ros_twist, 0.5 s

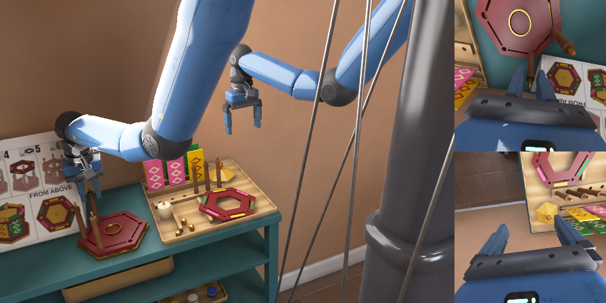R 554 -23 1004, 0 0 -100, 0 100 0, 94. L 533 471 916, 17 -1 -99, 5 100 0, 28. Base. Camera -410 458 1450, 82 -36 -44, -42 -91 -5

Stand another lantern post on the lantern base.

right_twist: {linear: {x: 0.000, y: 0.000, z: 0.000}, angular: {x: 0.00, y: 0.00, z: 0.00}}
right_gripper: {position: 0.094}
left_twist: {linear: {x: 0.003, y: -0.131, z: 0.146}, angular: {x: 0.00, y: 0.00, z: 0.00}}
left_gripper: {position: 0.028}
cmd_vel: {linear: {x: 0.000, y: 0.000}, angular: {z: 0.000}}
